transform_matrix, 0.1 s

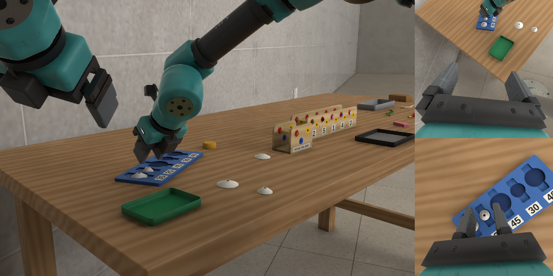R 806 77 49, 65 12 -75, 17 -98 0, 36. L 506 298 219, 64 -41 -64, -68 -69 -24, 94. Camera 2 397 282, 84 -49 -23, -51 -86 -1
right matrix: 0.738 0.174 0.652 0.806 0.129 -0.985 0.117 0.077 0.662 -0.002 -0.749 0.049; gripper: 0.036
left matrix: 0.342 -0.684 0.644 0.506 -0.595 -0.688 -0.415 0.298 0.727 -0.242 -0.643 0.219; gripper: 0.094

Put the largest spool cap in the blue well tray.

right matrix: 0.768 0.157 0.620 0.773 0.117 -0.988 0.105 0.054 0.629 -0.008 -0.777 0.059; gripper: 0.063
